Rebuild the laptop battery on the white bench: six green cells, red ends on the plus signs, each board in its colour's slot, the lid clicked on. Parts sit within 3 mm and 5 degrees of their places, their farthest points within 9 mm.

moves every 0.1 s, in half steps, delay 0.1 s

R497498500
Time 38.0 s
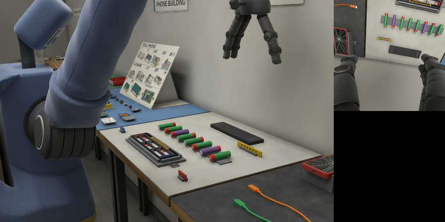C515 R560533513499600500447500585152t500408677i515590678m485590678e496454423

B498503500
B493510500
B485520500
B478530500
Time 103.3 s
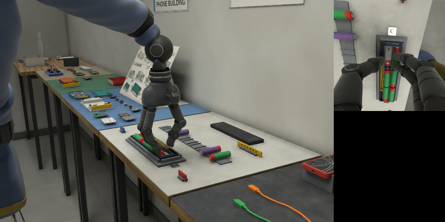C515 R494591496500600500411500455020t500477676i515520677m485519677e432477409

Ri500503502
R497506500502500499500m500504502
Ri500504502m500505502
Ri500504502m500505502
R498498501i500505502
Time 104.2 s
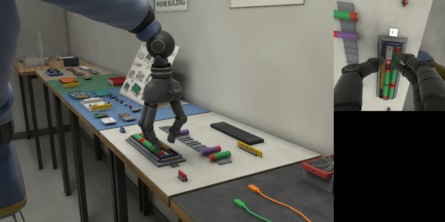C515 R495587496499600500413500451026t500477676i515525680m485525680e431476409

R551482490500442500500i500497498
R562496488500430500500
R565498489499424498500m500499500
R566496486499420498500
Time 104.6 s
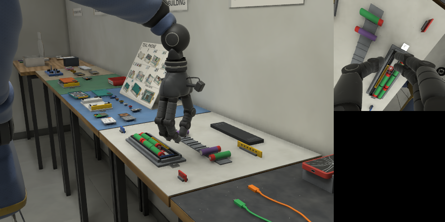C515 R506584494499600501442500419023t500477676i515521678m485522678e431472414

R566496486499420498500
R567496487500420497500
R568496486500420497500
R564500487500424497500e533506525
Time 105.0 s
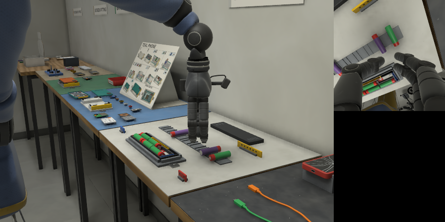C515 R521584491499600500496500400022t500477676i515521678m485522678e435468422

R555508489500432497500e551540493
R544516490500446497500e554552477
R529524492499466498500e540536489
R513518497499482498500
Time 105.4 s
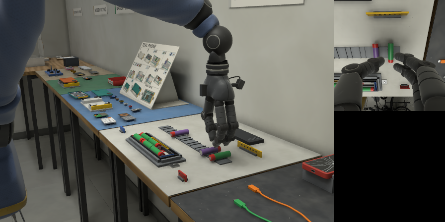C515 R532587488499600501540501408022t500477676i515521678m485522678e443472424

R501506502499492498500
hold
hold
hold
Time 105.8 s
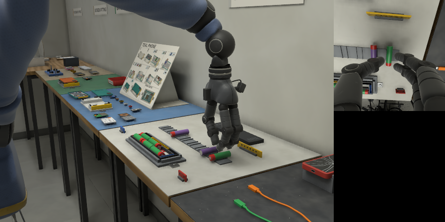C515 R534589488500600500545500411022t500477676i515521678m485522678e445474424

hold
R497506503
R496514501500502497500
R497524500
R497528500
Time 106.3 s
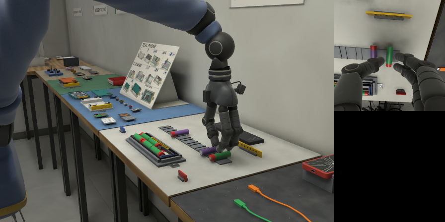C515 R534591488500600500544500410022t500477676i515521678m485522678e446475424

R496528501
R497520503
R497508503
R497500500
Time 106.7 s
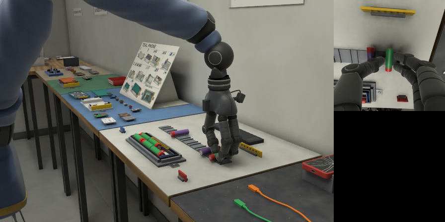C515 R533597488501600500544500410022t500477676i515521678m485522678e448477422

R497498500
hold
Rt500503500i500496500m500496500
Rt500504500i500495500
Rm500495500
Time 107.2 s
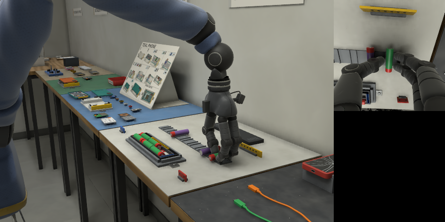C515 R533597488501600500544500410021t500477676i515521678m485521678e448478422

Rt500504500i500495500m500495500
Rt500499500i500499500m500495500
Rt500501500m500499500
Rt500504499i500497499m500498499
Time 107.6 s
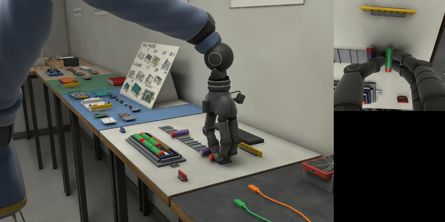C515 R533597488501600500544500410015t500480677i515517678m485517678e448477422

Rt500508497i500495498m500497498
R497496500t500508497i500494498m500496498
R497480500t500508497i500494498m500494498
R496460501
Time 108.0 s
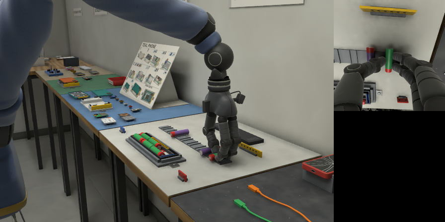C515 R533597488501600500544500410013t500481676i515516678m485517678e448478422

R493440503500504500500i500494498
R487432503500512500500
R469450507500532500500
R453474509500552500500
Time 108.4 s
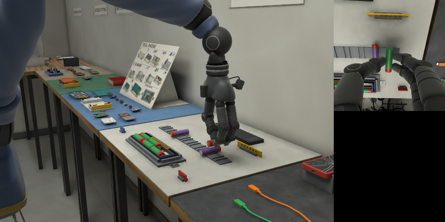C515 R532585488501600500538500407013t500481676i515516678m485516678e443473423

R439490513501568502500
R429494516501580502500
R426496516500584503500
R424496517500584503500
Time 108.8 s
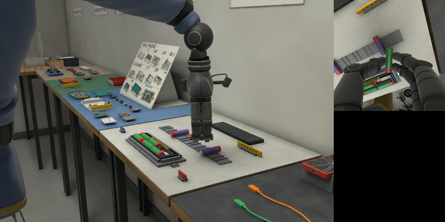C515 R519584491501600500487500401013t500481676i515516678m485516678e439475416

R426498516501582502500
R427498515501582502500
R430502515501578502500e481502479
R433508516501574502500e478494489
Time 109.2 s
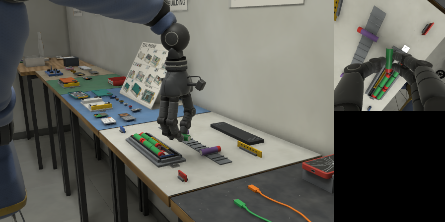C515 R504584494501600500433501425013t500481676i515516678m485516678e436479409

R446516513501558502500e490504488
R467524506501536502500e507520484
R486520501501518502500e511518491
R494508502e508512494
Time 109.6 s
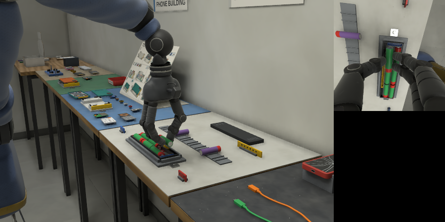C515 R495588496501600500411501454013t500481676i515516678m485516678e433479407

hold
hold
R497502500498500501500
R496508501
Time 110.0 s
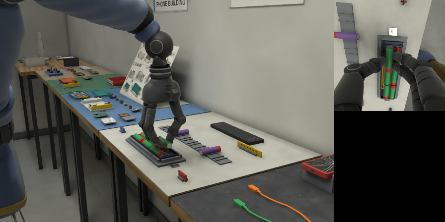C515 R494589497500600500411500455013t500481676i515516678m485516678e434480406

R497510503498502501500
R497508503
hold
R496500501499500498500
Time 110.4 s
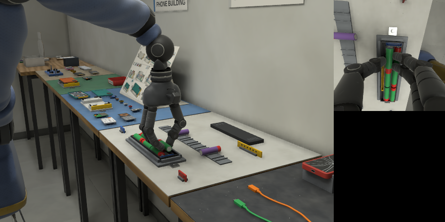C515 R494591497499600499410499456013t500481676i515516678m485516678e435480407

hold
hold
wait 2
Rt500503499i500497499m500497499
Rt500499500i500499500m500499500
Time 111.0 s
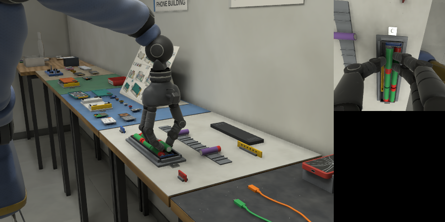C515 R494591497500600498410499456013t500481676i515516678m485516678e435480408

Rt500499500i500502500m500502500
Rt500498500i500503500m500503500
Rt500498500i500504500m500504500
Rt500499500
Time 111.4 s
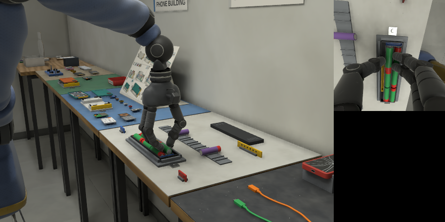C515 R494591497500600498410499456016t500479676i515517678m485517677e435480408

hold
Ri500503501m500503501
R498492501
R501482502i500503501m500503501
R511480507i500503500m500503500
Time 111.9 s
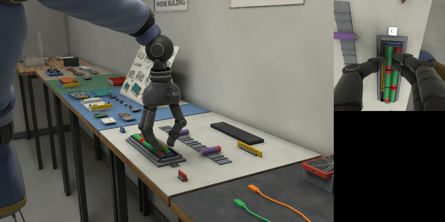C515 R494591497500600498410499456020t500478676i515520678m485520678e435480408

R521486514503498500500i500501500m500501500
R524498514
R513510507t500499500
R501514502
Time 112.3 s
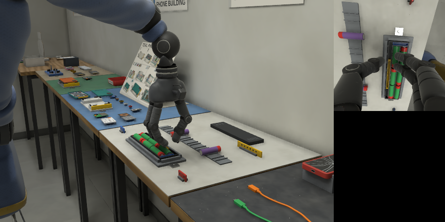C515 R499589499499600500411499455021t500478676i515522678m485522678e437478410

R494514499
R494510499
R497508500m500502501
Ri500502501
